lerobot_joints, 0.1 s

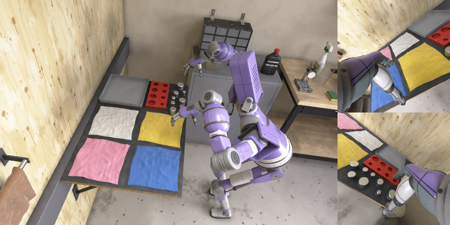R joints 42 100 29 122 97 -85 36, 417 -336 1086, 0 0 -100, 100 0 0, 95, tips 15 -9 124, 24 99 126, 6 103 125, -10 40 67. L joints 151 50 -75 122 88 -99 71, 455 140 1096, 0 0 -100, -100 0 0, 96, tips 15 12 123, 21 -106 124, 4 -106 125, -13 -107 122. Torso joints 309. Base. Camera 543 1014 1980, 0 -73 -69, -99 -9 9
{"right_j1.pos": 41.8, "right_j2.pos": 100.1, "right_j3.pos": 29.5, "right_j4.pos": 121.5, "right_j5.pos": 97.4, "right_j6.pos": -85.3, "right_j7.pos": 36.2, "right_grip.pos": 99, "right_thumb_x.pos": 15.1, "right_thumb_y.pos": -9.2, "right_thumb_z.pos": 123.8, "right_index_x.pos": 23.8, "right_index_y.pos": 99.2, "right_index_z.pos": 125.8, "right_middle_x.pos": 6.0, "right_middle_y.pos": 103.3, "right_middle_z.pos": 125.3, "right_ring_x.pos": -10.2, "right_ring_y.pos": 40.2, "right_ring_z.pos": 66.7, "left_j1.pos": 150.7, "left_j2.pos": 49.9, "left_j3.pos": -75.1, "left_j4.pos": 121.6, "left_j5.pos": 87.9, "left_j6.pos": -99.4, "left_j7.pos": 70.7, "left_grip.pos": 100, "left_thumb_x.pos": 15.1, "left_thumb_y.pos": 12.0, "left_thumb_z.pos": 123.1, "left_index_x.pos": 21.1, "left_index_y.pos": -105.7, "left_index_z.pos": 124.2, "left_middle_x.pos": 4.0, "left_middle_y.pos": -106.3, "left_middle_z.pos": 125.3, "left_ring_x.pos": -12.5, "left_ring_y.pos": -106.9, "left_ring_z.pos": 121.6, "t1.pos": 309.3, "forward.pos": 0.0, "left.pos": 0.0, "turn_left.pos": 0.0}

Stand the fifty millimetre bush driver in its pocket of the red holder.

{"right_j1.pos": 39.5, "right_j2.pos": 96.1, "right_j3.pos": 26.5, "right_j4.pos": 120.0, "right_j5.pos": 91.9, "right_j6.pos": -82.9, "right_j7.pos": 32.9, "right_grip.pos": 81, "right_thumb_x.pos": 15.1, "right_thumb_y.pos": -0.8, "right_thumb_z.pos": 124.2, "right_index_x.pos": 23.8, "right_index_y.pos": 91.9, "right_index_z.pos": 125.1, "right_middle_x.pos": 6.0, "right_middle_y.pos": 92.0, "right_middle_z.pos": 125.3, "right_ring_x.pos": -10.2, "right_ring_y.pos": 39.7, "right_ring_z.pos": 67.3, "left_j1.pos": 150.7, "left_j2.pos": 49.9, "left_j3.pos": -75.1, "left_j4.pos": 121.6, "left_j5.pos": 87.9, "left_j6.pos": -99.4, "left_j7.pos": 70.7, "left_grip.pos": 100, "left_thumb_x.pos": 15.1, "left_thumb_y.pos": 12.0, "left_thumb_z.pos": 123.1, "left_index_x.pos": 21.1, "left_index_y.pos": -105.7, "left_index_z.pos": 124.2, "left_middle_x.pos": 4.0, "left_middle_y.pos": -106.3, "left_middle_z.pos": 125.3, "left_ring_x.pos": -12.5, "left_ring_y.pos": -106.9, "left_ring_z.pos": 121.6, "t1.pos": 309.3, "forward.pos": 0.0, "left.pos": -0.1, "turn_left.pos": 0.0}
